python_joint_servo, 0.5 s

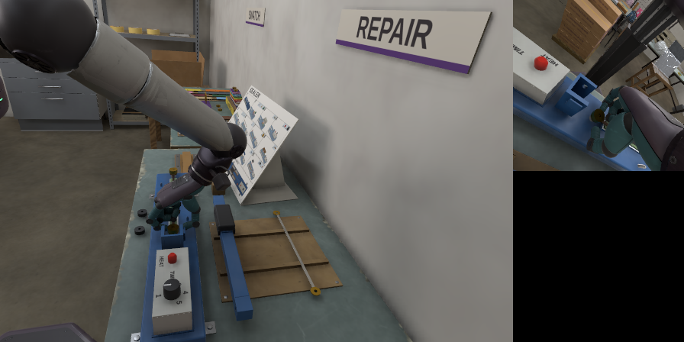R joints 32 87 50 71 127 -87 25, 487 -51 66, 0 0 -100, -100 -1 0, 17, tips 17 24 107, 17 69 108, 7 43 74, -10 40 66, -21 39 58. Torso joints 846. Base. Camera 497 -621 511, 25 86 -45, 97 -24 8
arm.servo_j([0.555, 1.521, 0.878, 1.231, 2.214, -1.520, 0.431])
arm.gripper.move(0.017)
arm.move_thumb(0.017, 0.024, 0.107)
arm.move_index(0.017, 0.069, 0.108)
arm.move_middle(0.007, 0.043, 0.074)
arm.move_ring(-0.010, 0.040, 0.066)
arm.move_little(-0.021, 0.039, 0.058)
torso.move(0.846)
base.move(0.000, 0.000, 0.000)

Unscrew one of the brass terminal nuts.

arm.servo_j([0.603, 1.513, 0.866, 1.243, 2.207, -1.516, 0.404])
arm.gripper.move(0.016)
arm.move_index(0.017, 0.068, 0.108)
